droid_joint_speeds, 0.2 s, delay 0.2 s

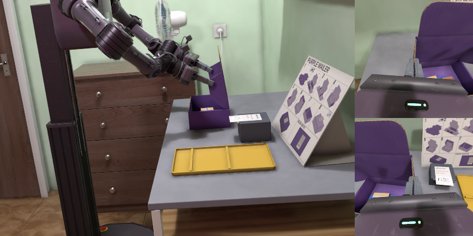R joints 55 50 -105 117 34 -55 63, 521 -102 190, 86 14 -49, 18 -98 2, 2. L joints 22 59 -67 119 22 -43 53, 523 163 189, 86 -16 -49, -19 -98 -2, 2. Torso joints 900. Base. Camera 523 -1803 567, -8 95 -29, 99 6 -9

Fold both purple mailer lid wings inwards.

[-0.08, -0.85, -0.44, -0.55, 2.01, -0.30, -1.15, 1.00, -0.07, -0.62, -0.35, -0.31, 1.48, 0.11, -0.92, 1.00, -0.002, 0.000, 0.000, 0.00]
